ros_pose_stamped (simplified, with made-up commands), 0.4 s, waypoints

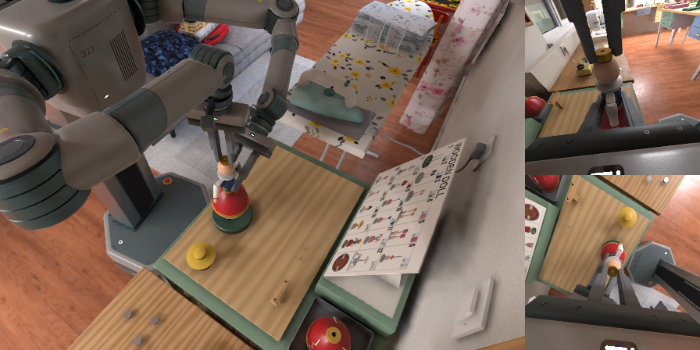R 515 -96 1068, 0 1 -100, -99 -17 -1, 24. L 516 -100 955, -15 -86 -48, -99 17 0, 38. Base. Camera 801 -530 1664, -24 56 -80, 92 40 1
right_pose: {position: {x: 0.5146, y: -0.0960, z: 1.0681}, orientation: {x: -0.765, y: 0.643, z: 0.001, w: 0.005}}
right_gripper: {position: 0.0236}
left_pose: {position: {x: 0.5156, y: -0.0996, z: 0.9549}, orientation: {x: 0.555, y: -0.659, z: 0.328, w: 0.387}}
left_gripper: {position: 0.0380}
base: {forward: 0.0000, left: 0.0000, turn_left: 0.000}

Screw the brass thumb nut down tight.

right_pose: {position: {x: 0.5138, y: -0.0989, z: 1.0673}, orientation: {x: -0.315, y: 0.949, z: 0.000, w: 0.001}}
right_gripper: {position: 0.0136}
left_pose: {position: {x: 0.5148, y: -0.0983, z: 0.9501}, orientation: {x: 0.557, y: -0.662, z: 0.323, w: 0.384}}
left_gripper: {position: 0.0289}
